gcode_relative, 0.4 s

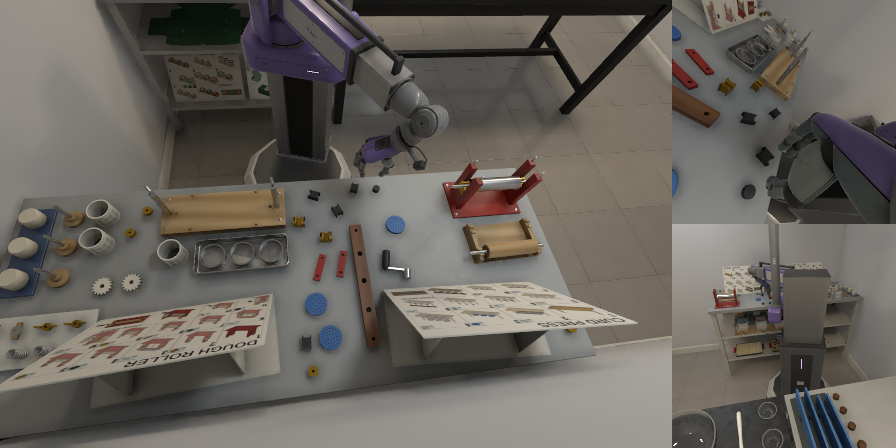R 452 341 966, -5 6 -100, 11 -99 -7, 38, tips 15 21 122, 21 74 123, 4 74 123, -12 75 119, -28 76 107. Base. Camera 992 272 1705, -44 -1 -90, -16 98 7

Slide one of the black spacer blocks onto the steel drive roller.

G91 G1 X-7.4 Y-31.3 Z-35.6 A-2.5 B-1.9 C-7.6 S37.8
